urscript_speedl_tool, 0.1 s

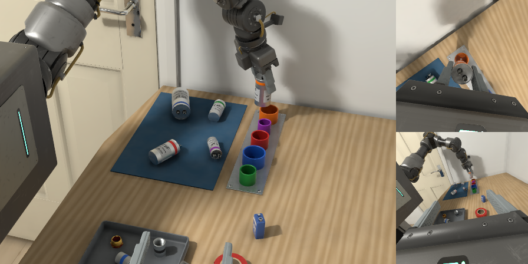R -19 635 598, 15 7 99, 99 4 -15, 110. L 160 733 1223, 30 94 14, 45 -1 -89, 41. Camera 847, 0 58 81, 100 0 0

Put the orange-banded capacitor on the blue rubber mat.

speedl(in_tool([0.000, 0.000, 0.000, 0.00, 0.00, 0.00]), a=5) # right
rq_move(0) # right
speedl(in_tool([-0.188, -0.025, -0.083, 0.00, 0.00, 0.00]), a=5) # left
rq_move(183) # left
